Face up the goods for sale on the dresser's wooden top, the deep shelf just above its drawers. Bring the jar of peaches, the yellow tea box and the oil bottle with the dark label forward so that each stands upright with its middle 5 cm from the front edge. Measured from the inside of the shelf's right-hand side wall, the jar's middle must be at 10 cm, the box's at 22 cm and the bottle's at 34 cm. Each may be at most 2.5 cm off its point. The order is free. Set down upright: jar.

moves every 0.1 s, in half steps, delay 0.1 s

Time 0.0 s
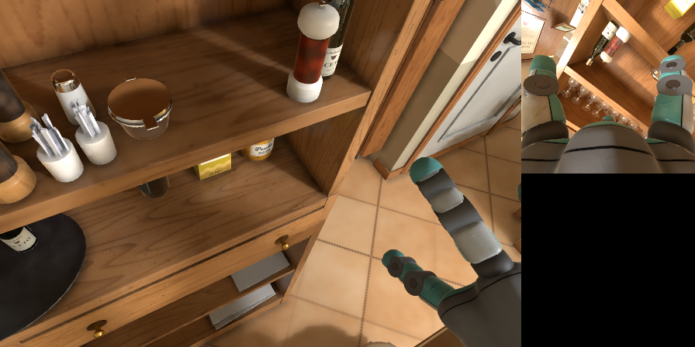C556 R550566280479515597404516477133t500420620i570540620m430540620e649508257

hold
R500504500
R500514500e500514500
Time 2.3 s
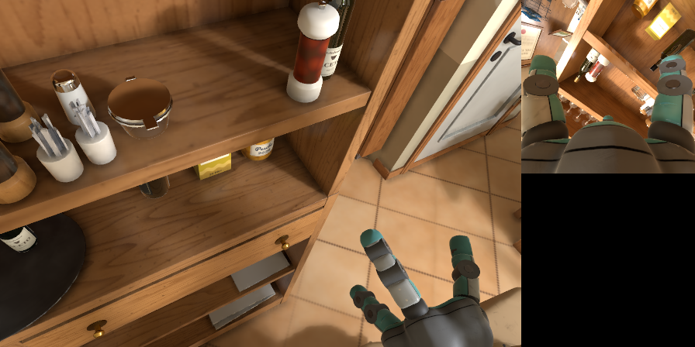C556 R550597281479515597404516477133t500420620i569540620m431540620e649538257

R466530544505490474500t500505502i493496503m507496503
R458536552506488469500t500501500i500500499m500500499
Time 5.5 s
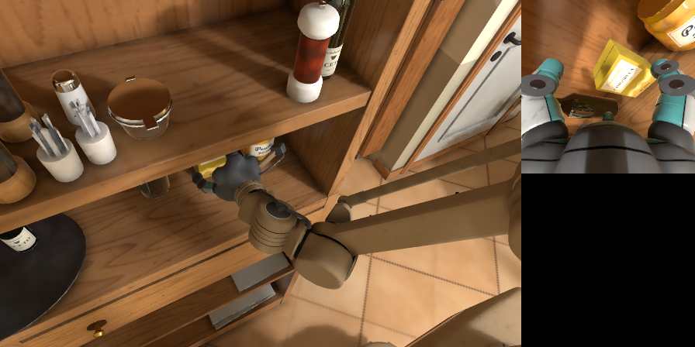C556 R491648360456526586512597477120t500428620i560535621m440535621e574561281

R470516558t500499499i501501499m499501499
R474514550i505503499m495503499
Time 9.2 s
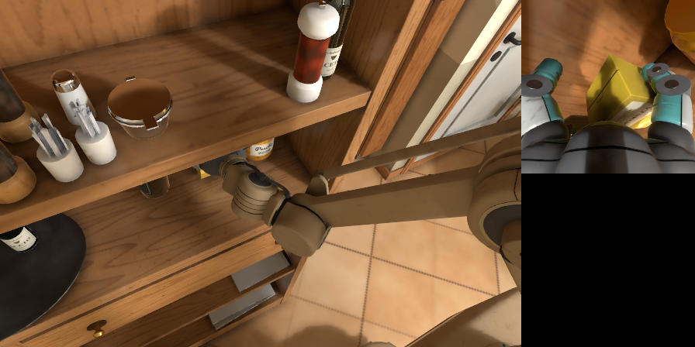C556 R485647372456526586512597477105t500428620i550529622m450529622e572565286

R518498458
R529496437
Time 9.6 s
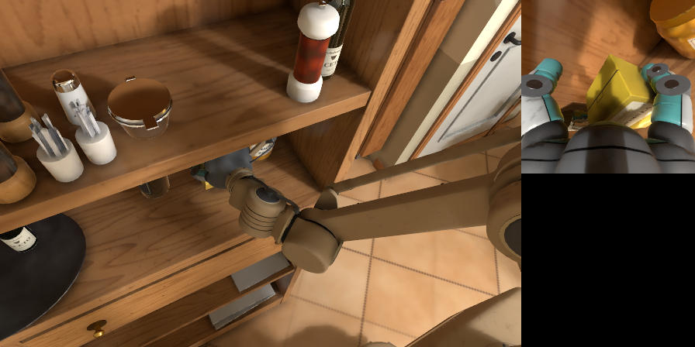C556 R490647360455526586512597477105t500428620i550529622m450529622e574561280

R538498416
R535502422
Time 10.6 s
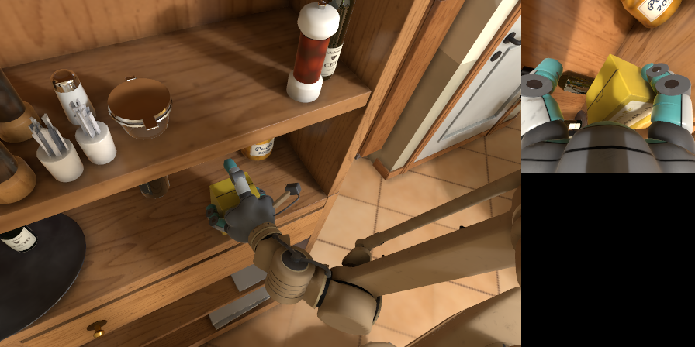C556 R500653338455526586512597477105t500428620i550529622m450529622e572559272

hold
Ri507504499m493504499
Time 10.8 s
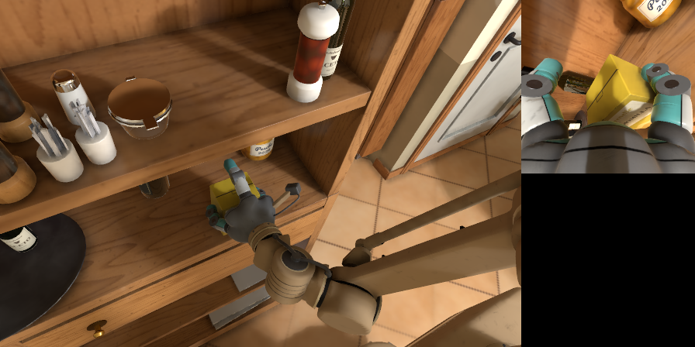C556 R500653338456526586512597477105t500428620i550529622m450529622e572559272

Ri508505499m492505499
Ri508505499m492505499
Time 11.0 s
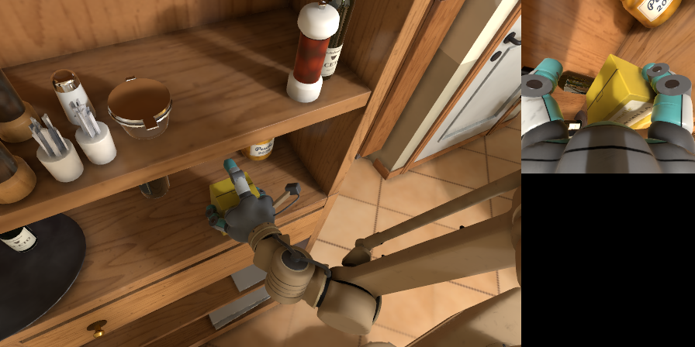C556 R500653338456526586512597477108t500428620i552530622m448530622e572559272

Ri507504499m493504499
Ri505503499m495503499
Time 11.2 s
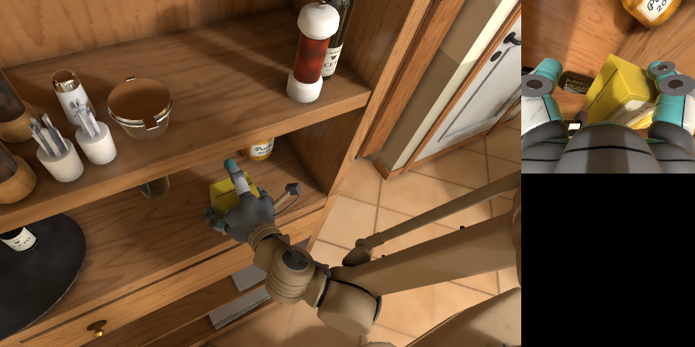C556 R500653338456526586512597477117t500428620i558534621m442534621e572559272

Ri503502499m497502499
Ri501501499m499501499
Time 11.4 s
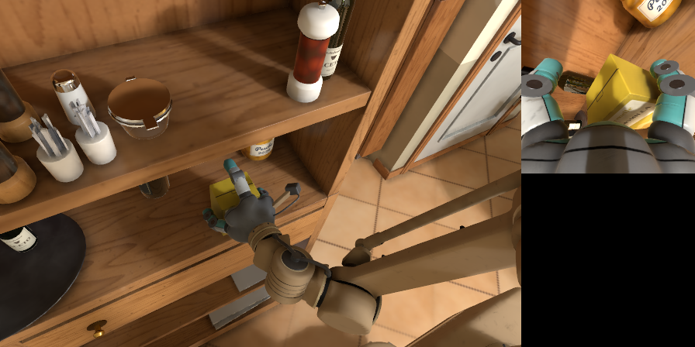C556 R500653338456526586512597477121t500428620i560535621m440535621e572559272

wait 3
R501480498t500503500i499500500m501500500
R503456497t500504501i496498501m504498501
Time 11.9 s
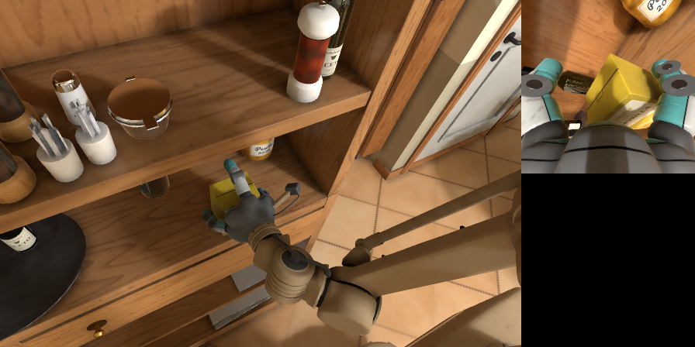C556 R499652338456526586512597477121t500428620i561535620m439535620e573558272

R504432501496504501500t500501500i500500499m500500499
R504420514495510503500t500502500i498499500m502499500
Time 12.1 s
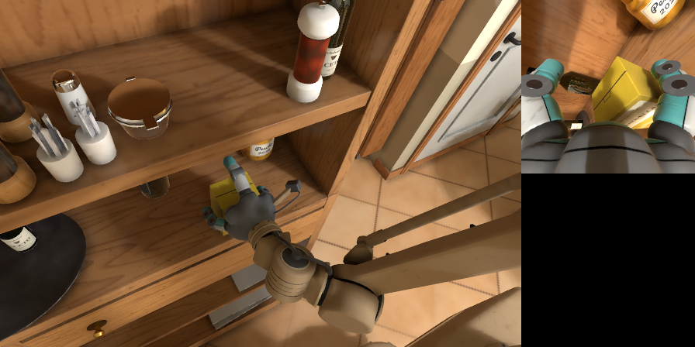C556 R500648338456526586512597477118t500430620i560535620m440535620e576556271

R506426538491518504500t500506501i493496501m507496501
R512444561487526506500t500501500i499500500m501500500
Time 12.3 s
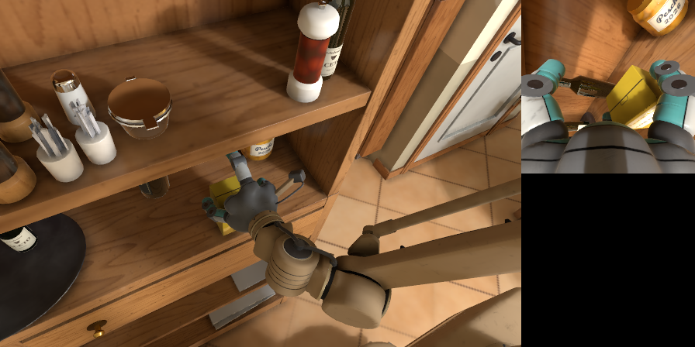C556 R500638340460528587510596473116t500431620i559534620m441534620e585549268

R520474575485532504500i502501500m498501500
R529502577485532500500i504502499m496502499
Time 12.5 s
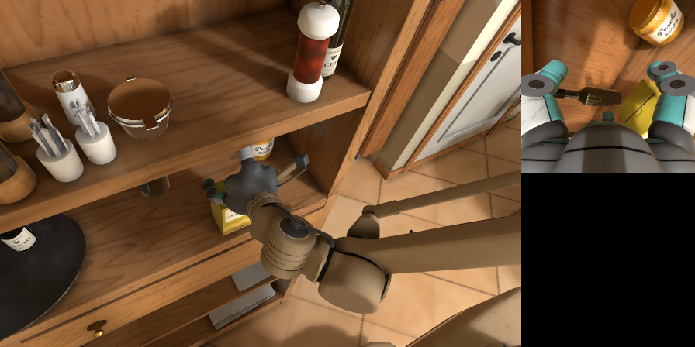C556 R502633347468533589505594467111t500433620i556532620m444532620e588548269

R536526575486532493500
R543538567485530490500
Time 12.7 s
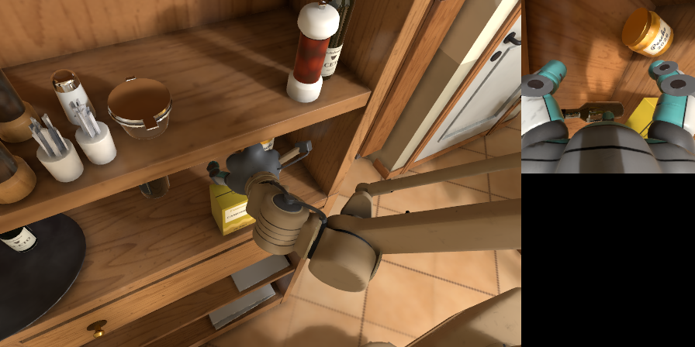C556 R504634353476537590502593463115t500432620i558534620m442534620e587548270

R540538551487522489500
R534532534491514490500
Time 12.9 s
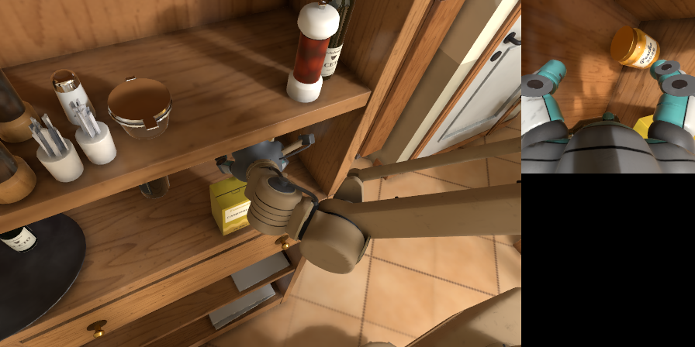C556 R510639362490544589501590456117t500431620i559534620m441534620e584551276

R521518515496508493500
R507506504
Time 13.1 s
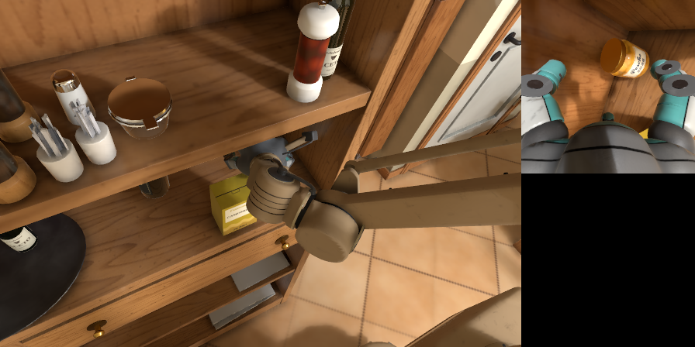C556 R513642365495546588502589454117t500431620i560534620m440534620e583552277

hold
hold
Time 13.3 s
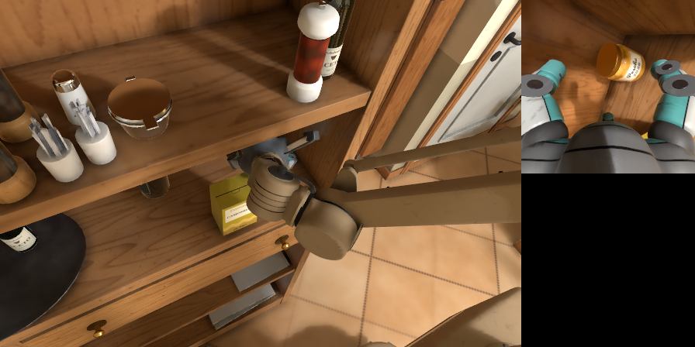C556 R513642365496547588502589454117t500431620i560534620m440534620e583552277

R503496520502490499500t500496500i503502500m497502500
R507494542506482500500t500495500i504502500m496502500
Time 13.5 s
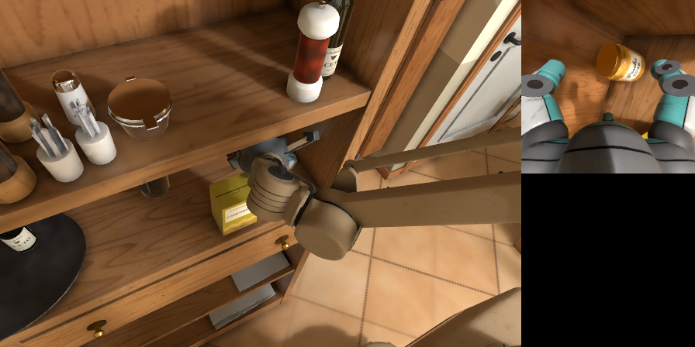C556 R513642366495546588503589454117t500431620i560534620m440534620e584552278

R508504562509478502500
R504522569509480502500
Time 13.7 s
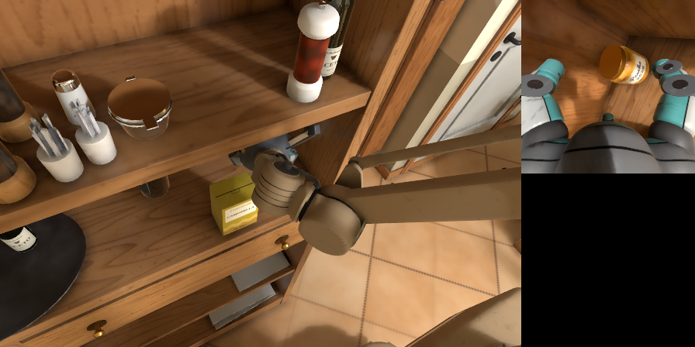C556 R514642371489544589506590456124t500428620i563536620m438536620e585553281

R497536567506486500500
R493544558502492501500
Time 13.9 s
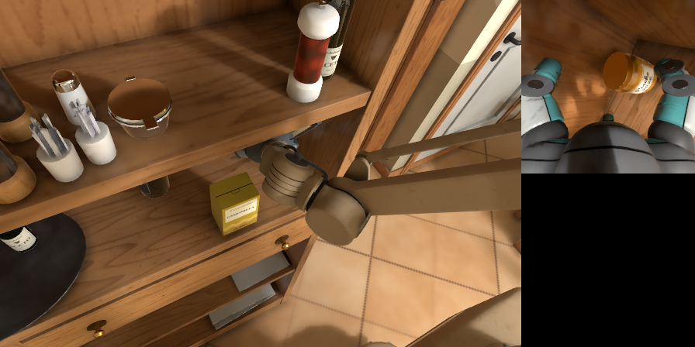C556 R514645379483542589508591459126t500426620i563537620m437537620e583556286

R492544548
R494538539
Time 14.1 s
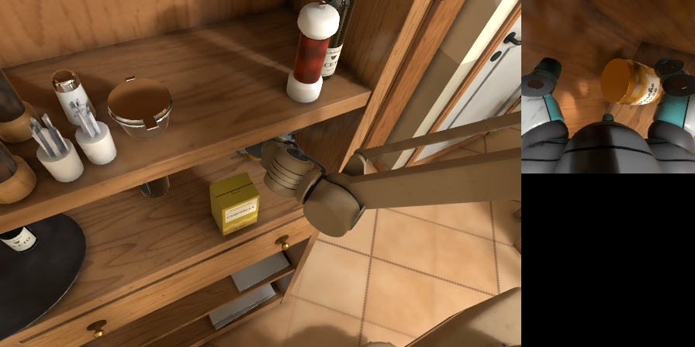C556 R513650385480541589509591460126t500426620i564537620m437537620e581560290

R495530528
R495522522
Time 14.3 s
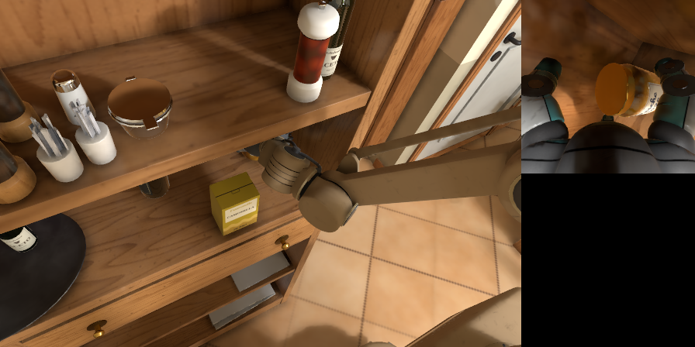C556 R512654388480541589509591460126t500426620i564537620m437537620e579563293

R499512511
R501504504
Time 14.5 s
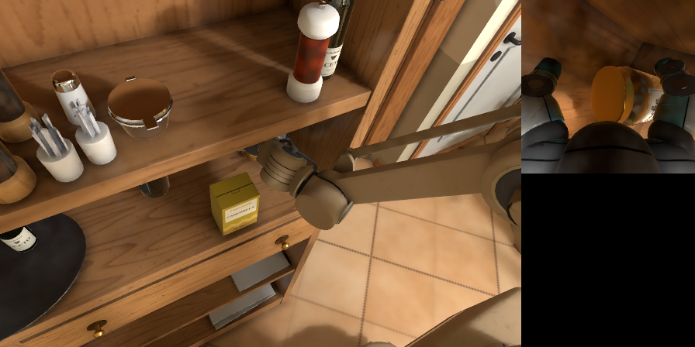C556 R511656391480541589509591460126t500426620i564537620m437537620e578565294

hold
hold
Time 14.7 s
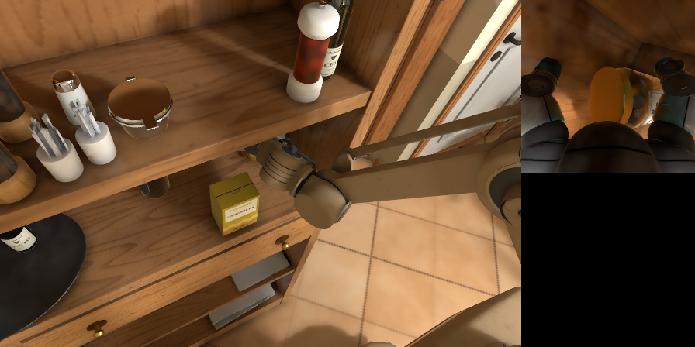C556 R512656391480541589509591460126t500426620i564537620m437537620e578565294

Ri495497501m505497501
Ri487492503m513492503
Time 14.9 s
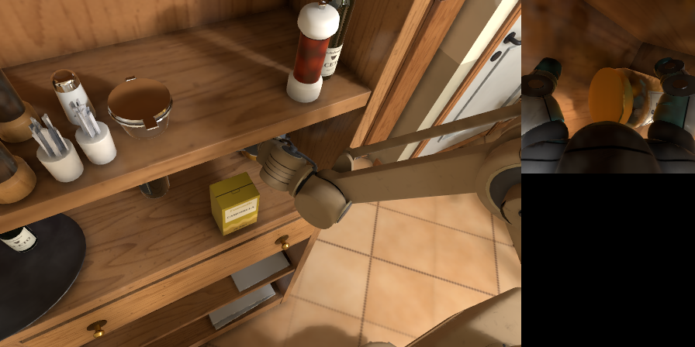C556 R512656391480541589509591460125t500426620i563536620m437536620e578565294

Ri487492503m513492503
Ri487492502m513492502
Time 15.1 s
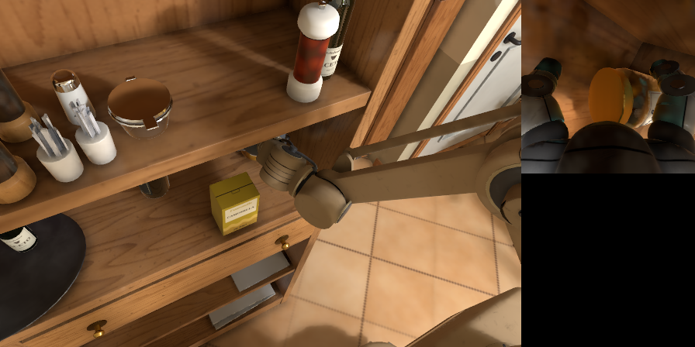C556 R512656391480541589509591460113t500426620i555532622m445532622e578565294

Ri487492501m513492501
Ri487492500m513492500
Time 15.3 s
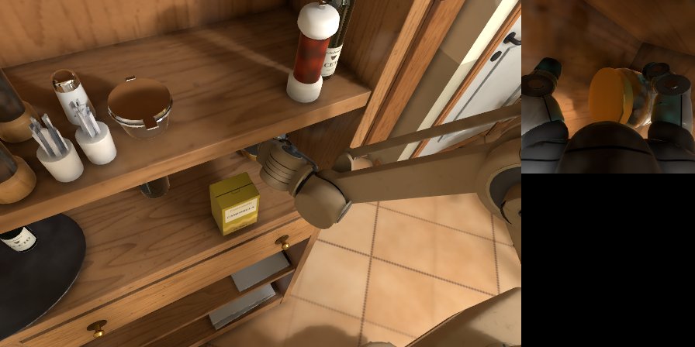C556 R512656391480541589509591460105t500426620i550529622m450529622e578565294

Ri487492499m513492499
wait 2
R501486498
